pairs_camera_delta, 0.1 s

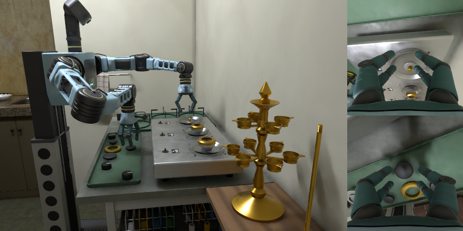R -196 112 1150, 2 97 25, -23 24 -94, 52, tips 19 -33 131, 19 34 131, -19 34 131, -19 -34 131. L 66 -31 1357, 2 100 6, 100 -2 1, 40, tips 19 28 131, 19 -28 131, -19 -28 131, -19 28 131. Base. Camera 1302, -2 -97 -25

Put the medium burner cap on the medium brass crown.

R: position x=+1 y=+21 z=+7 grip=-7 thumb thumb_x=+0 thumb_y=+3 thumb_z=+0 index index_x=+0 index_y=-5 index_z=+0 middle middle_x=+0 middle_y=-5 middle_z=+0 ring ring_x=+0 ring_y=+4 ring_z=+0 | L: position x=+0 y=+0 z=+0 grip=+1 thumb thumb_x=+0 thumb_y=+0 thumb_z=+0 index index_x=+0 index_y=+0 index_z=+0 middle middle_x=+0 middle_y=-1 middle_z=+0 ring ring_x=+0 ring_y=+0 ring_z=+0 | base forward=+0 left=+0 turn_left=+0.0
